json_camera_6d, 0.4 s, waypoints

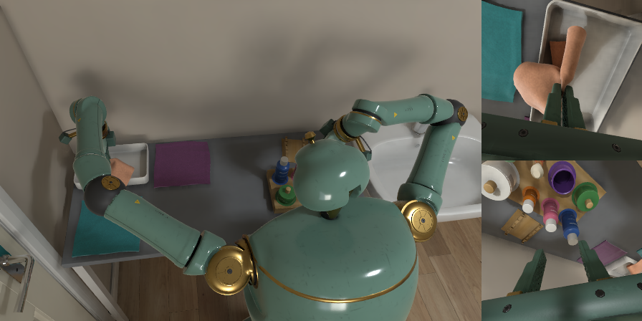R 220 -31 1026, -39 36 85, -56 63 -53, 48. L -424 -3 1120, -6 62 78, -15 -78 61, 4. Base. Camera 996, 6 -61 -79
{"right": {"position": [0.220, -0.031, 1.026], "rotation": [0.729, 0.683, 0.046, -0.561, 0.634, -0.533], "gripper": 0.048}, "left": {"position": [-0.424, -0.003, 1.120], "rotation": [-0.986, 0.084, -0.142, -0.154, -0.781, 0.605], "gripper": 0.004}, "base": [0.000, 0.000, 0.000]}

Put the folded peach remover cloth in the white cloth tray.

{"right": {"position": [0.220, -0.031, 1.025], "rotation": [0.729, 0.683, 0.046, -0.561, 0.634, -0.533], "gripper": 0.048}, "left": {"position": [-0.430, -0.011, 1.151], "rotation": [-0.987, 0.077, -0.141, -0.146, -0.795, 0.589], "gripper": 0.003}, "base": [0.000, 0.000, 0.001]}
